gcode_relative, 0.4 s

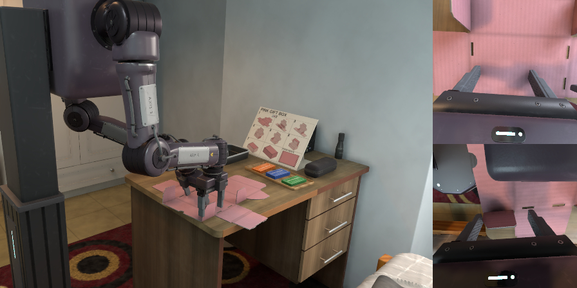R 397 -151 37, 0 -1 -100, 99 12 -1, 85. L 446 -18 17, 36 3 -93, 8 -100 0, 90. Base. Camera -387 -986 610, 66 69 -29, 73 -68 4

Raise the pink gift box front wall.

T1 G91 G1 X18.6 Y2.5 Z22.4 A0.0 B0.0 C0.0 S84.3
T2 G91 G1 X-0.4 Y0.7 Z-0.8 A0.0 B0.0 C0.0 S90.4
